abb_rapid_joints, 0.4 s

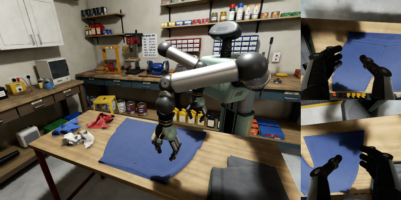R joints 117 -3 -99 123 -66 17 83, 293 69 977, -1 0 -100, -71 70 0, 45, tips 0 -32 145, 23 30 146, 0 30 146, -23 30 146. L joints 117 36 -126 85 -72 24 -90, 602 291 981, 0 0 -100, 70 -71 1, 45, tips 0 32 145, 23 -30 147, 0 -30 147, -23 -30 147. Torso joints 717. Base. Camera 830 808 1463, -29 -88 -37, -94 33 -5
T_ROB_R: MoveAbsJ [117.1,-2.9,-98.9,123.4,-66.2,17.1,82.6], vmax, fine, tool0;
T_ROB_R: g_MoveTo 45.0;
T_ROB_R: Set_thumb [0.0,-32.5,144.8];
T_ROB_R: Set_index [23.0,30.2,146.4];
T_ROB_R: Set_middle [0.0,30.2,146.4];
T_ROB_R: Set_ring [-23.0,30.2,146.4];
T_ROB_L: MoveAbsJ [117.4,35.5,-126.3,84.6,-72.2,23.6,-89.5], vmax, fine, tool0;
T_ROB_L: g_MoveTo 44.9;
T_ROB_L: Set_thumb [0.0,32.2,144.8];
T_ROB_L: Set_index [23.0,-30.4,146.7];
T_ROB_L: Set_middle [0.0,-30.4,146.7];
T_ROB_L: Set_ring [-23.0,-30.4,146.7];
Set_torso [716.6];
Set_base [0.0,0.0,0.0];

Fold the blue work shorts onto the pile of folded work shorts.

T_ROB_R: MoveAbsJ [113.3,-6.5,-101.4,125.0,-64.9,10.9,85.5], vmax, fine, tool0;
T_ROB_R: g_MoveTo 45.2;
T_ROB_R: Set_thumb [0.0,-32.4,144.9];
T_ROB_R: Set_index [23.0,30.7,146.2];
T_ROB_R: Set_middle [0.0,30.7,146.2];
T_ROB_R: Set_ring [-23.0,30.7,146.2];
T_ROB_L: MoveAbsJ [112.4,33.0,-126.8,79.4,-69.2,22.7,-89.9], vmax, fine, tool0;
T_ROB_L: Set_thumb [0.0,32.2,144.9];
T_ROB_L: Set_index [23.0,-29.9,146.8];
T_ROB_L: Set_middle [0.0,-29.9,146.8];
T_ROB_L: Set_ring [-23.0,-29.9,146.8];
